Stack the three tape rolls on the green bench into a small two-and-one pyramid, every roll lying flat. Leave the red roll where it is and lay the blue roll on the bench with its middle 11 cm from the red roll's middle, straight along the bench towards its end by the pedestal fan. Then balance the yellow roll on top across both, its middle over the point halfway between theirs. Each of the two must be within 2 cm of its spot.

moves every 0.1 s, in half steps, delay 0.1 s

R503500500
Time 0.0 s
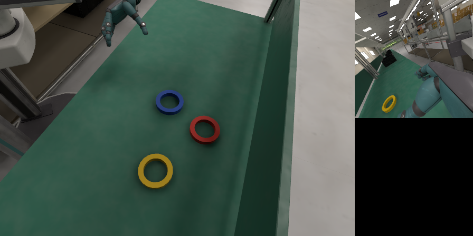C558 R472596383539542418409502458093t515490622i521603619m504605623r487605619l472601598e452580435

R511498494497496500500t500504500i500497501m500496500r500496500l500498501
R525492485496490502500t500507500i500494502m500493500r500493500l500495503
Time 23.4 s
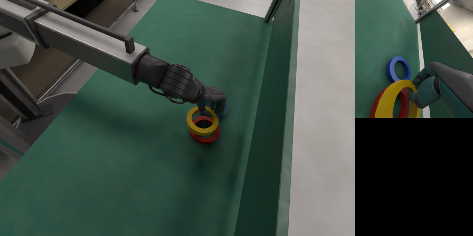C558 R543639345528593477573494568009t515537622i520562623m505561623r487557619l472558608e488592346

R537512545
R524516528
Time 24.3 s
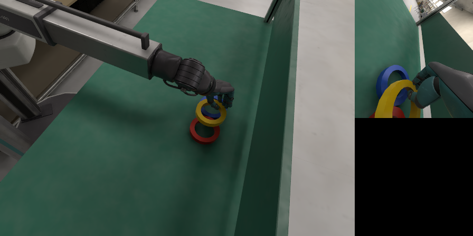C558 R551642355529593478571494570009t515537622i520562623m504561623r487556619l472558608e496595354

R500500500
hold
hold
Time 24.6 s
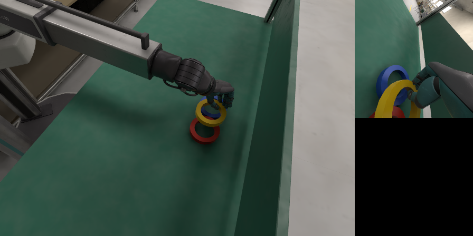C558 R551642355529593478571494570009t515537622i520562623m504561623r487556619l472558608e496595354

hold
R500510503500498500500
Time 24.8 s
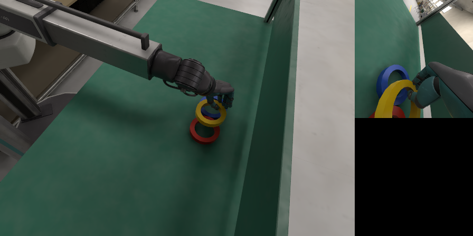C558 R551642355529593478571494570009t515537622i520562623m504561623r487556619l472558608e496595354

R502520504
R503522503
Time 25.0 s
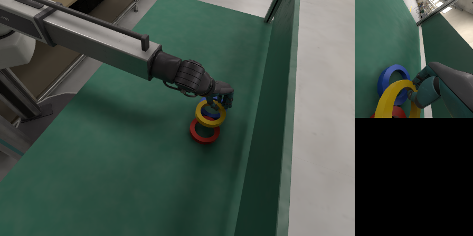C558 R551643355529593478571494571009t515537622i520562623m504561623r487556619l472558608e496596354

R502518504
R500510503
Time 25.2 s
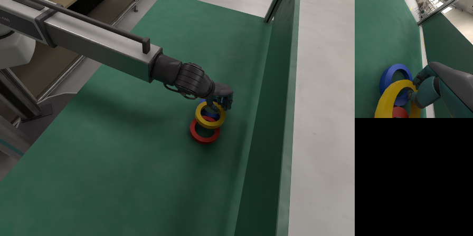C558 R551646355529593479570494571009t515537622i520562623m504561623r487556619l472558608e496598354

hold
hold
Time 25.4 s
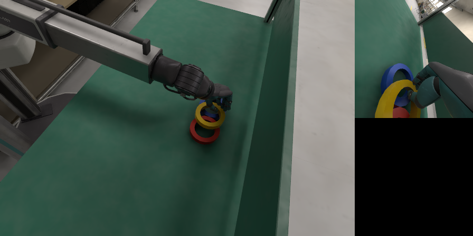C558 R551647356530593479570494571009t515537622i520562623m504561623r487556619l472558608e496599354

Rt503522490i500486496m500491496
Rt501508497i500495499m500497499
Rt500499500i500501500m500501500
Rr500501500l500501500
Ri500501500m500501500r500502500l500502500
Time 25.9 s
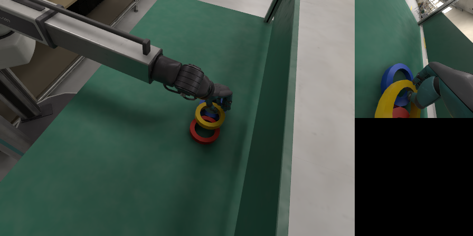C558 R551647356529593479570494571012t515535622i520563623m504562623r487556619l472559608e496599354

Rt500500499i500501500m500501500r500502500
Rt500498500i500503500m500503500r500504500l500504500
Rt500493500i500507500m500505500r500508500l501506500
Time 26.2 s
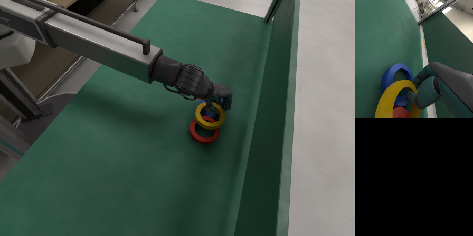C558 R551647356529593479570494571014t515535622i520564623m504563623r487558619l472560608e496599354

Ri500505500r500508500l501506500
Ri501501500m500502500l501505500
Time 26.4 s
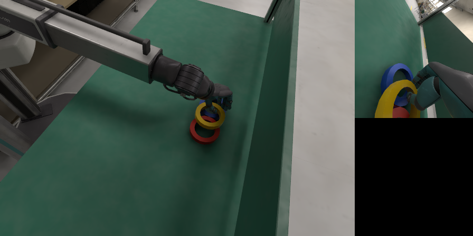C558 R551647356529593479570494571021t515531622i520568623m504566623r487563619l473564608e496599354

Rt500499500m500499500l499504500
Ri501497500m500499500l499504500
